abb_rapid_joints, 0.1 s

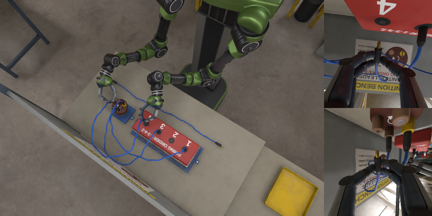R joints 21 11 112 -143 52 42, 664 -257 1050, 62 71 -34, -77 63 -9, 9, tips 0 -13 143, 12 14 146, -12 12 146. L joints -42 18 103 -73 -93 -44, 640 -21 1053, 94 -1 -34, 0 100 -2, 8, tips 0 11 144, 12 -15 146, -12 -14 146. Torso joints 586. Base. Camera 839 330 2313, -23 -23 -95, -57 82 -6
T_ROB_R: MoveAbsJ [20.9,11.0,112.0,-143.2,52.4,41.8], vmax, fine, tool0;
T_ROB_R: g_MoveTo 8.6;
T_ROB_R: Set_thumb [0.0,-12.8,143.5];
T_ROB_R: Set_index [11.5,13.7,145.7];
T_ROB_R: Set_middle [-11.5,12.1,145.8];
T_ROB_L: MoveAbsJ [-41.7,18.3,103.4,-72.9,-92.5,-44.4], vmax, fine, tool0;
T_ROB_L: g_MoveTo 8.0;
T_ROB_L: Set_thumb [0.0,11.1,144.2];
T_ROB_L: Set_index [11.5,-14.5,145.6];
T_ROB_L: Set_middle [-11.5,-13.6,146.1];
Set_torso [586.0];
Set_base [0.0,0.0,0.0];

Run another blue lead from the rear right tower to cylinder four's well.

T_ROB_R: MoveAbsJ [20.8,11.0,112.1,-143.3,52.5,41.9], vmax, fine, tool0;
T_ROB_R: g_MoveTo 0.0;
T_ROB_R: Set_thumb [0.0,13.2,130.5];
T_ROB_R: Set_index [11.5,-12.3,132.7];
T_ROB_R: Set_middle [-11.5,-14.5,131.1];
T_ROB_L: MoveAbsJ [-41.6,18.1,103.7,-72.9,-92.5,-44.5], vmax, fine, tool0;
T_ROB_L: g_MoveTo 0.0;
T_ROB_L: Set_thumb [0.0,-16.2,129.0];
T_ROB_L: Set_index [11.5,11.3,132.6];
T_ROB_L: Set_middle [-11.5,13.7,132.1];
